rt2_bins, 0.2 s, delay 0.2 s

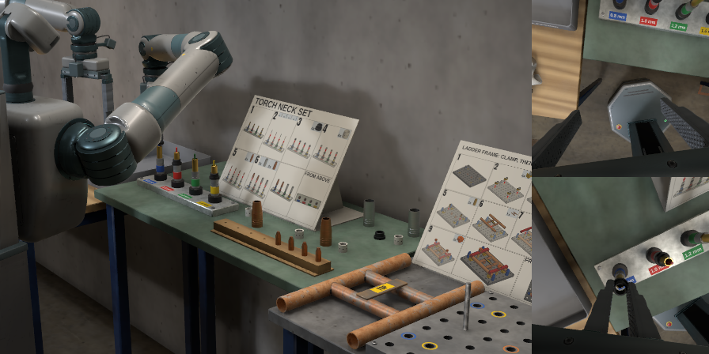R 622 88 148, 0 -1 -100, -78 -62 0, 21. L 383 121 241, 0 0 -100, 0 -100 0, 128. Base. Camera -1234 -1517 757, 80 53 -29, 55 -83 -1

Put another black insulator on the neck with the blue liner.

0 128 128 119 128 128 128 222 128 128 128 128 128 128 0 128 128 128
